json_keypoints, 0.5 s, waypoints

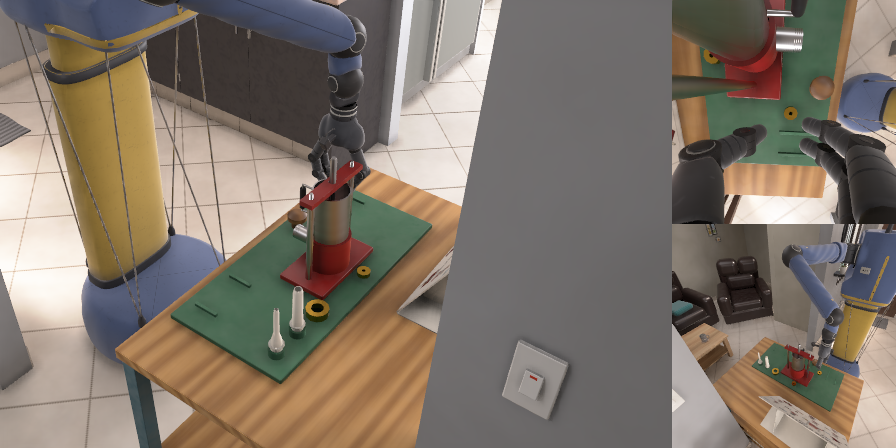R 787 -69 1013, 0 -1 -100, -100 0 0, 44, tips 0 -34 176, 15 33 178, -15 32 178. Base. Camera 1561 -1262 2030, -42 65 -63, 82 57 5
{"arm": {"points": [787.9, -68.3, 1133.1, 819.3, -68.8, 1013.0, 755.4, -69.0, 1013.3], "thumb": [0.0, -34.0, 176.5], "index": [15.2, 32.5, 177.8], "middle": [-15.2, 32.3, 177.9]}, "base": [0.0, 0.0, 0.000]}

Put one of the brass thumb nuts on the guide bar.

{"arm": {"points": [772.0, -67.5, 1011.8, 805.7, -67.6, 892.2, 741.2, -67.7, 891.4], "thumb": [0.0, -34.3, 176.1], "index": [15.2, 32.8, 177.8], "middle": [-15.2, 32.7, 178.0]}, "base": [-0.1, 0.0, -0.001]}
